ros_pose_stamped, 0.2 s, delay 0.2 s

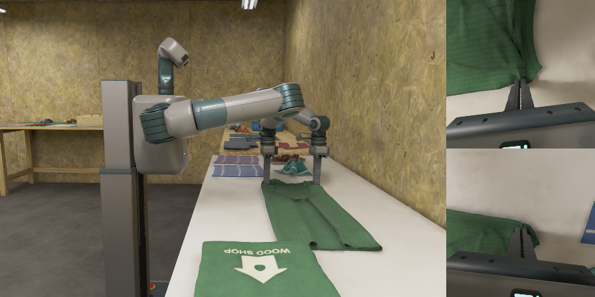R 475 130 832, 0 -1 -100, 0 100 -1, 4. L 696 126 832, 0 -1 -100, 0 100 -1, 4. Base. Camera 295 -1274 1206, -1 99 -16, 100 1 0
right_pose: {position: {x: 0.4751, y: 0.1298, z: 0.8319}, orientation: {x: 0.001, y: 1.000, z: -0.004, w: 0.002}}
right_gripper: {position: 0.0041}
left_pose: {position: {x: 0.6964, y: 0.1259, z: 0.8323}, orientation: {x: -0.002, y: 1.000, z: -0.003, w: 0.001}}
left_gripper: {position: 0.0040}
base: {forward: 0.0000, left: 0.0000, turn_left: 0.000}

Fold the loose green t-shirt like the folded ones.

right_pose: {position: {x: 0.4740, y: 0.0928, z: 0.9141}, orientation: {x: -0.002, y: 1.000, z: 0.004, w: 0.000}}
right_gripper: {position: 0.0000}
left_pose: {position: {x: 0.6955, y: 0.0885, z: 0.9146}, orientation: {x: -0.002, y: 1.000, z: 0.002, w: 0.004}}
left_gripper: {position: 0.0000}
base: {forward: 0.0001, left: 0.0000, turn_left: 0.000}
